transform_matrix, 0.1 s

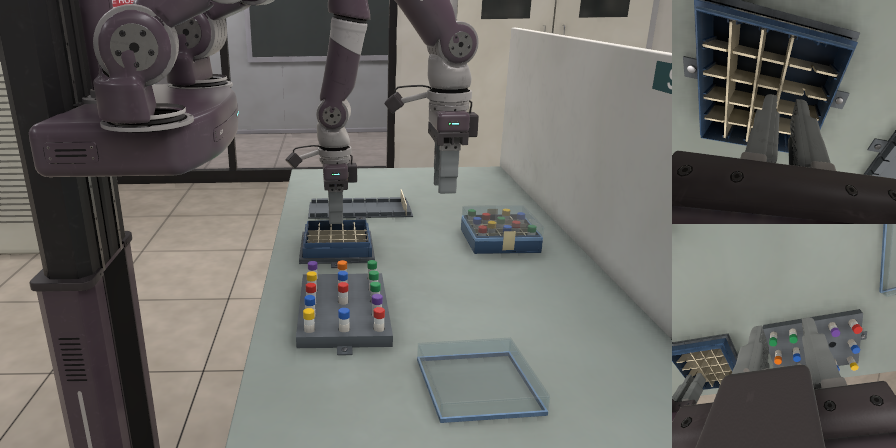R 518 -99 219, 0 0 -100, 0 -100 0, 36. L 336 154 69, 0 0 -100, -4 100 0, 16. Base. Camera 330 -1056 510, 0 94 -35, 100 -1 -1
right matrix: 1.000 0.000 0.001 0.518 0.000 -1.000 0.001 -0.099 0.001 -0.001 -1.000 0.219; gripper: 0.036
left matrix: -0.999 -0.036 0.003 0.336 -0.036 0.999 0.000 0.154 -0.003 0.000 -1.000 0.069; gripper: 0.016
base: 0.000 0.000 0.000

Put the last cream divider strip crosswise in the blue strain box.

right matrix: 1.000 0.000 0.000 0.498 0.000 -1.000 0.000 -0.122 0.000 0.000 -1.000 0.197
left matrix: -0.968 -0.251 -0.005 0.360 -0.251 0.968 -0.003 0.186 0.006 -0.002 -1.000 0.078
